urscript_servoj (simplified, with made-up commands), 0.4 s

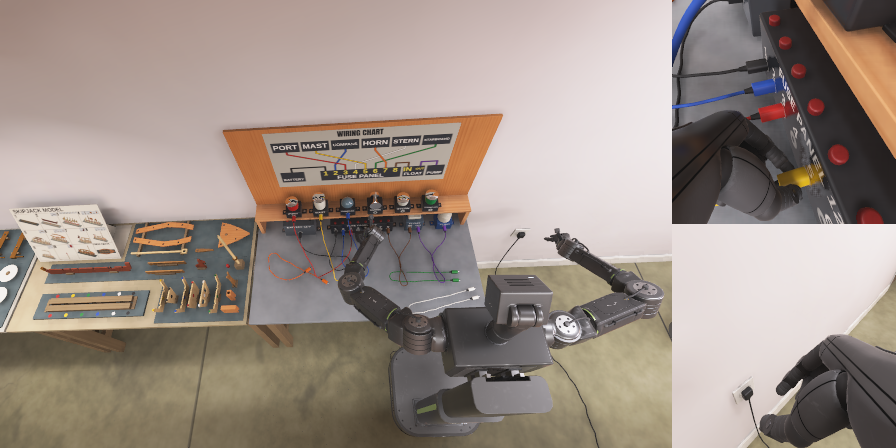R joints 87 78 -117 97 34 -39 138, 539 -474 97, 49 32 -81, 37 -92 -14, 12, tips 13 22 105, 13 57 106, 5 36 62, -9 33 56, -18 33 50. L joints 55 45 -72 73 38 -63 148, 640 334 35, 57 -33 -75, 3 -91 42, 3, tips 11 -29 104, 13 -52 106, 6 -38 53, -8 -36 47, -18 -35 43. Torso joints 753. Base. Camera -173 394 1538, 50 5 -87, -2 -100 -6
right: servoj([1.5136, 1.3540, -2.0444, 1.6856, 0.5972, -0.6829, 2.4002])
right: rq_move(218)
right: set_thumb([0.013, 0.022, 0.105])
right: set_index([0.013, 0.057, 0.106])
right: set_middle([0.005, 0.036, 0.062])
right: set_ring([-0.009, 0.033, 0.056])
right: set_little([-0.018, 0.033, 0.050])
left: servoj([0.9597, 0.7776, -1.2531, 1.2770, 0.6714, -1.0988, 2.5839])
left: rq_move(244)
left: set_thumb([0.011, -0.029, 0.104])
left: set_index([0.013, -0.052, 0.106])
left: set_middle([0.006, -0.038, 0.053])
left: set_ring([-0.008, -0.036, 0.047])
left: set_little([-0.018, -0.035, 0.043])
set_torso([0.753])
set_base([0.000, 0.000, 0.0000])

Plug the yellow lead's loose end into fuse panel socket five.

right: servoj([1.5143, 1.3589, -2.0440, 1.6910, 0.5943, -0.6838, 2.4011])
right: set_index([0.013, 0.056, 0.106])
right: set_little([-0.018, 0.032, 0.050])
left: servoj([0.9475, 0.9038, -1.2460, 1.5061, 0.6684, -1.1536, 2.5838])
left: rq_move(222)
left: set_thumb([0.011, -0.023, 0.104])
left: set_index([0.012, -0.057, 0.105])
left: set_middle([0.006, -0.038, 0.054])
left: set_little([-0.018, -0.034, 0.044])
